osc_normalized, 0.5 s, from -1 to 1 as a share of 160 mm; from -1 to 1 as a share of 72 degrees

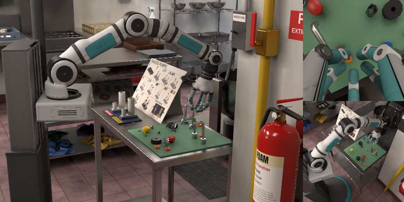R 650 175 146, -28 0 -96, 85 47 -24, 25, tips 0 -21 147, 20 -6 146, 12 16 147, -12 17 146, -20 -6 147. Base. Camera 297 -1760 756, 7 96 -28, 100 -7 0

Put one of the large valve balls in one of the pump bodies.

[0.129, -0.136, -0.002, 0.002, 0.006, 0.007, 0.69, 0.000, 0.000, 0.000, 0.000, 0.000, 0.000, 0.000, 0.000, 0.000, 0.000, 0.000, 0.000, 0.000, 0.000, 0.000, 0.000, 0.000, 0.000]
